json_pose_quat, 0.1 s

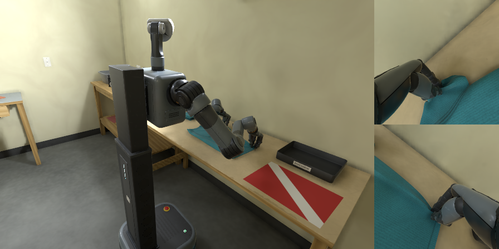R 619 -223 818, 1 1 -100, 100 -4 0, 0, tips 16 36 124, 24 49 125, 6 50 125, -13 48 121. L 708 103 818, 1 0 -100, -100 4 -1, 0, tips 16 -38 124, 24 -50 125, 6 -50 125, -13 -47 121. Base. Camera -430 -855 1448, 56 73 -40, 80 -61 2
{"right": {"position": [0.619, -0.223, 0.818], "rotation": [0.003, -0.721, -0.693, -0.007], "gripper": 0.000, "thumb": [0.016, 0.036, 0.124], "index": [0.024, 0.049, 0.125], "middle": [0.006, 0.050, 0.125], "ring": [-0.013, 0.048, 0.121]}, "left": {"position": [0.708, 0.103, 0.818], "rotation": [0.002, -0.693, 0.721, -0.003], "gripper": 0.000, "thumb": [0.016, -0.038, 0.124], "index": [0.024, -0.050, 0.125], "middle": [0.006, -0.050, 0.125], "ring": [-0.013, -0.047, 0.121]}, "base": [0.000, 0.000, 0.000]}

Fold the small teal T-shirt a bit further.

{"right": {"position": [0.619, -0.225, 0.815], "rotation": [-0.001, -0.721, -0.693, -0.008], "thumb": [0.022, 0.073, 0.105], "index": [0.022, 0.027, 0.114], "middle": [0.006, 0.038, 0.118], "ring": [-0.012, 0.048, 0.121]}, "left": {"position": [0.705, 0.105, 0.820], "rotation": [0.006, -0.693, 0.721, -0.004], "thumb": [0.022, -0.077, 0.104], "index": [0.022, -0.026, 0.113], "middle": [0.006, -0.039, 0.119], "ring": [-0.012, -0.047, 0.121]}}
